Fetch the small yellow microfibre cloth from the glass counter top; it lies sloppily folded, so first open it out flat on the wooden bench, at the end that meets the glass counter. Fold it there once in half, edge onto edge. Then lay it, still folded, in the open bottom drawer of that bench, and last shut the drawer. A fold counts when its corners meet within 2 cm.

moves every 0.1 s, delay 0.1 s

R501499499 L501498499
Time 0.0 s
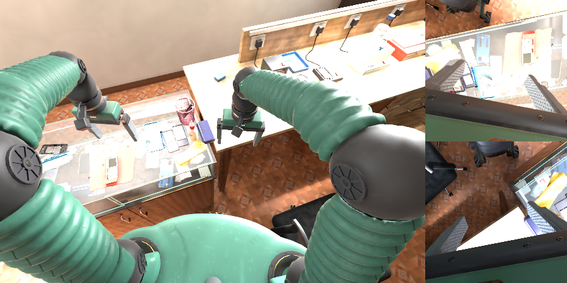C560 R522650334500600500400500508110e544548267 L423640333500600500400500508110e446543264 E505560

B501498505
B505494517
B511488532
B515483547
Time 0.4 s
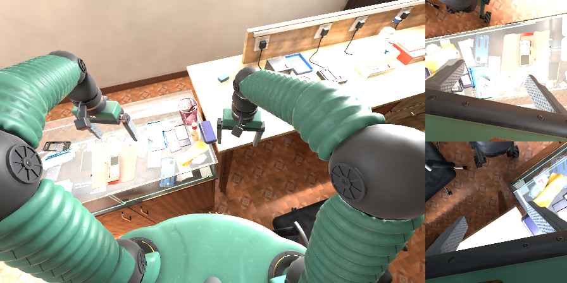C560 R522650335501600500400501508110e546548268 L424639334500600500400500508110e448544265 E505560

B519480558
B521478565
B522477568
B521477566
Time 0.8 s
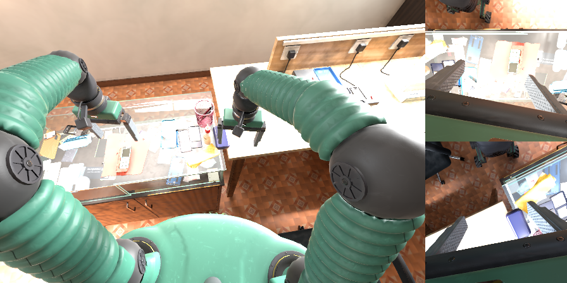C560 R522650335500600500400500508110e544548267 L424639334500600500400500508110e446543264 E505560

B519480559
B516484549
B511488535
B506493518
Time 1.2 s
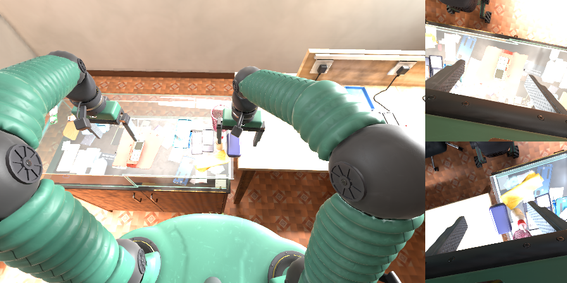C560 R521650334500600500400500508110e543548267 L423639333500600500400500508110e445543263 E505560

hold
hold
hold
hold
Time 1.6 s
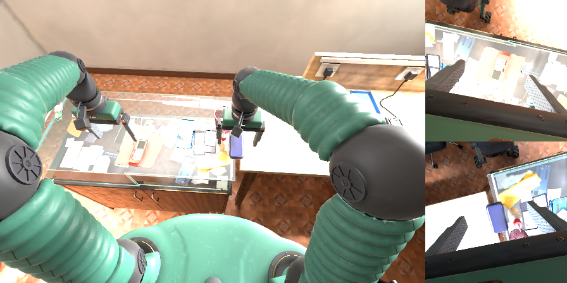C560 R522650334500600500400500508110e544548267 L423639333500600500400500508110e446543264 E505560

hold
hold
hold
R501498498
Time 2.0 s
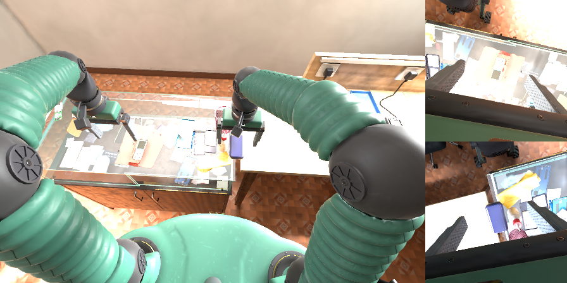C560 R522650334500600500400500508110e544548267 L423639333500600500400500508110e446543263 E505560

hold
hold
R500501499500502500496
R498504498500506500485
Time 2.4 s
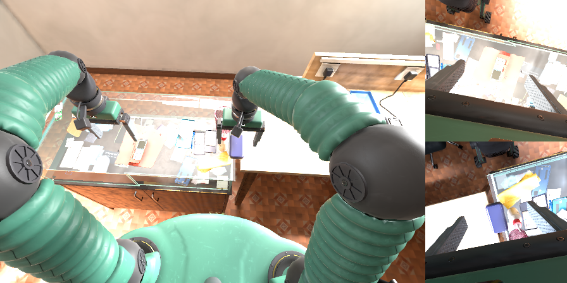C560 R522650334500600500400500509106e544548267 L423639334500600500400500508110e446544264 E505560

R495509497500510500500
R492512496500514500487
R491515496500517500500
R490516496501518500487
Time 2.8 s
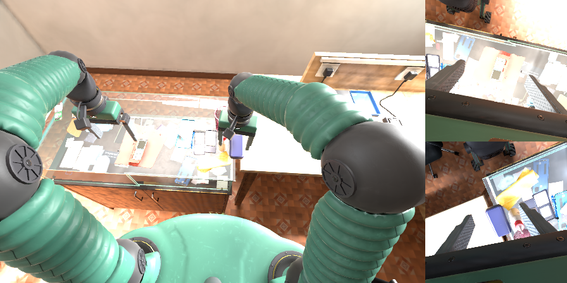C560 R518655334500600499404501528082e542549269 L423639334500600500400500508110e446544264 E505560

R490516496501518500500
R489516495500518500487
R490516495500518501500
R490517496501519501491
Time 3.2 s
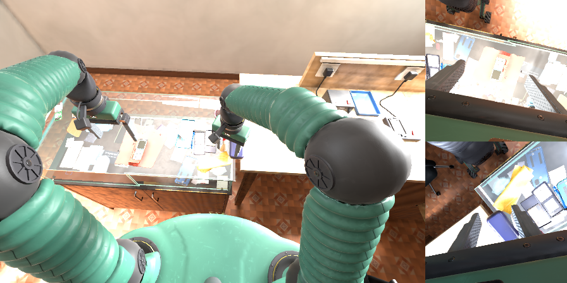C560 R514663332500600499414501552056e538551272 L423639334500600500400500508110e446544264 E505560

R491517497501519500500
R491518498500518500493
R492518499500518500500
R494519499501518500494
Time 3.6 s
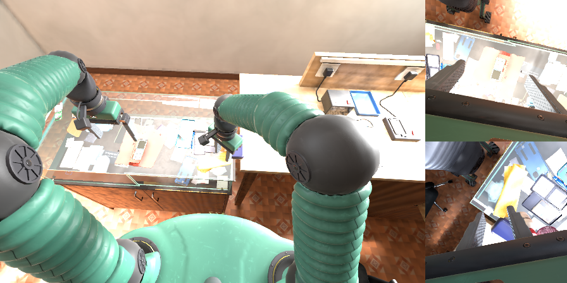C560 R510671332501600499432501573040e534554276 L423639334500600500400500508110e446544264 E505560

R494520500501518500500
R494520500500518501494e496510513
R494520500500518501500e498511514
R495519501501518500495e496511512
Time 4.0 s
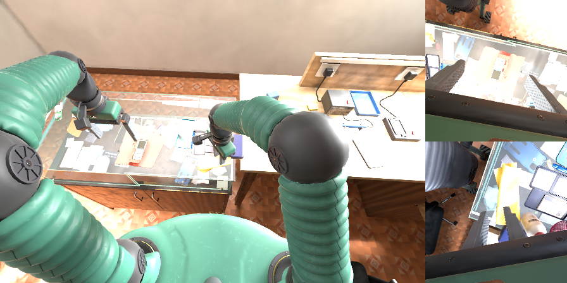C560 R507679332500600499450501587028e531557279 L423639334500600500400500508110e447543264 E505560

R495518500501518500500e494511511
R494517499501516500500e496510511
R496513499500512500500
R498507499500508501500
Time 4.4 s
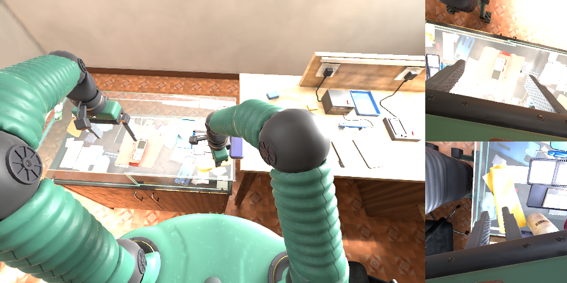C560 R505687332501600500473500596023e530561284 L423639333500600500400500508110e447544263 E505560

R500502499
hold
R501499499
hold
hold
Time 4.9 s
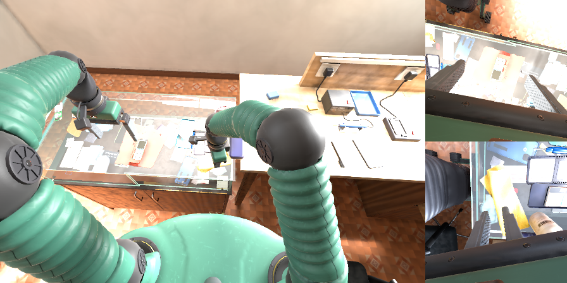C560 R504688332500600500478500597023e529563285 L423639333500600500400500508110e447543263 E505560

hold
R501498499
R502497498
hold
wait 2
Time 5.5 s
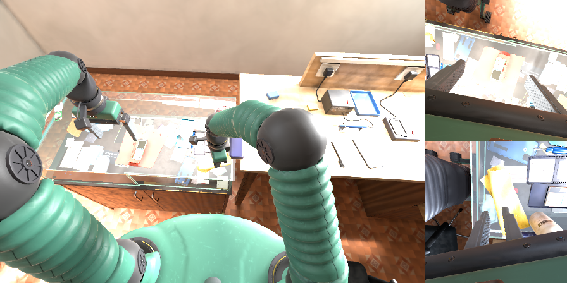C560 R504688332500600500477500597023e529562285 L423639333500600500400500508110e447543264 E505560

R501503499
R501508500
R500515500
R500519501501500499500
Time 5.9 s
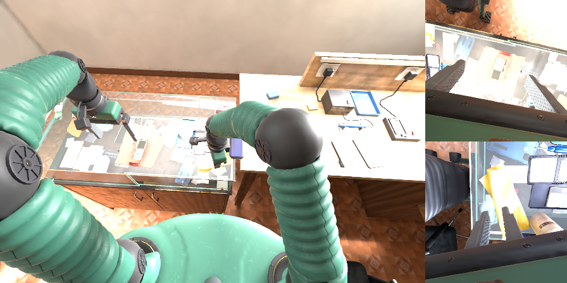C560 R504691333500600500477500597023e529563286 L423639333500600500400500508110e447543264 E505560

R500519501
R500515500500500500497
R501509499
R501505499
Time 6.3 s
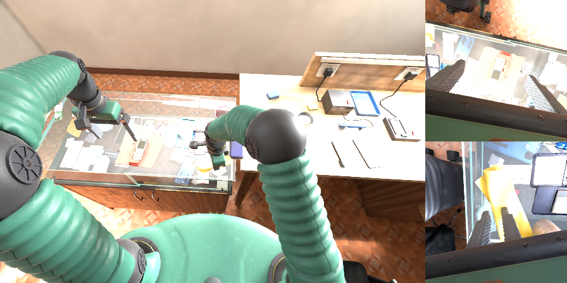C560 R504699333501600500478500597020e526569290 L423639333500600500400500508110e447543263 E505560

hold
hold
hold
R501498498501500500494
hold
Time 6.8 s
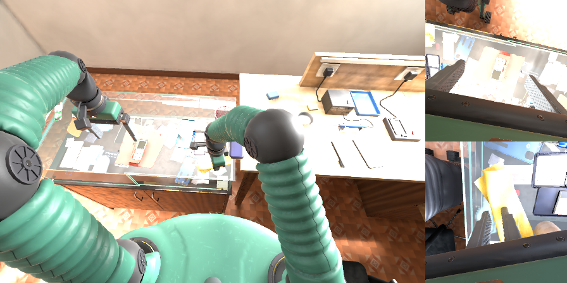C560 R504699333501600500478500597020e526569290 L423639333500600500400500508110e447543263 E505560

R501499499
hold
R501499499500500500493
hold
